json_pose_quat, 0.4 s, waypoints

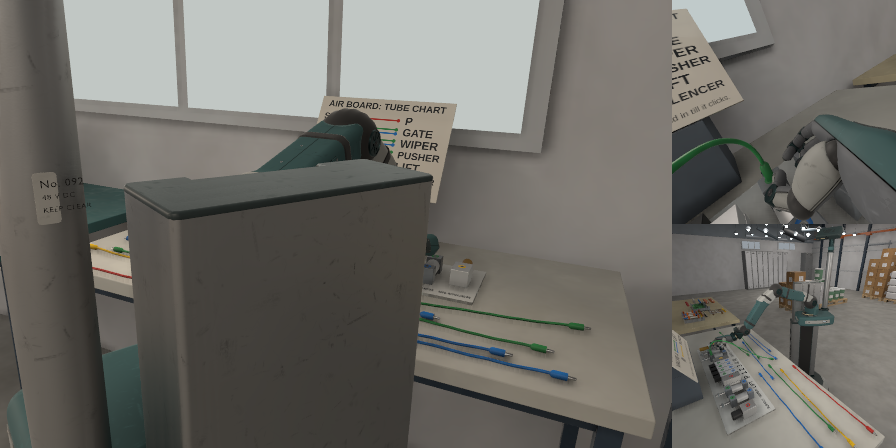R 405 -716 72, 80 -42 -44, -44 -90 5, 9, tips 18 30 106, 18 64 108, 6 45 68. Base. Camera -426 226 502, 74 -61 -29, -63 -78 4
{"arm": {"position": [0.405, -0.716, 0.072], "rotation": [0.140, 0.829, -0.180, 0.511], "gripper": 0.009, "thumb": [0.018, 0.030, 0.106], "index": [0.018, 0.064, 0.108], "middle": [0.006, 0.045, 0.068]}, "base": [0.000, 0.000, 0.000]}

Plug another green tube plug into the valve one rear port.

{"arm": {"position": [0.377, -0.658, 0.097], "rotation": [0.094, 0.828, -0.227, 0.504], "thumb": [0.017, 0.030, 0.106], "index": [0.017, 0.063, 0.108], "middle": [0.006, 0.044, 0.074]}}
